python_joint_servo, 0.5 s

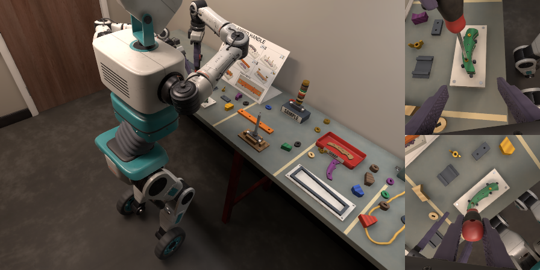R joints 103 -4 -86 73 -78 97 -47, 426 88 203, 0 0 -100, -81 -59 0, 33. L joints 63 66 -71 115 101 -62 -42, 411 161 70, 6 -57 -82, -99 -10 0, 90. Torso joints 325. Base. Camera -446 -780 889, 53 49 -70, 71 -71 5
right.servo_j([1.806, -0.071, -1.499, 1.281, -1.358, 1.691, -0.825])
right.gripper.move(0.033)
left.servo_j([1.097, 1.152, -1.235, 2.015, 1.757, -1.082, -0.738])
left.gripper.move(0.090)
torso.move(0.325)
base.move(0.000, 0.000, 0.000)

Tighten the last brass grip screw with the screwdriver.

right.servo_j([1.847, -0.068, -1.560, 1.277, -1.301, 1.641, 0.259])
right.gripper.move(0.000)
left.servo_j([1.098, 1.152, -1.235, 2.013, 1.758, -1.083, -0.738])
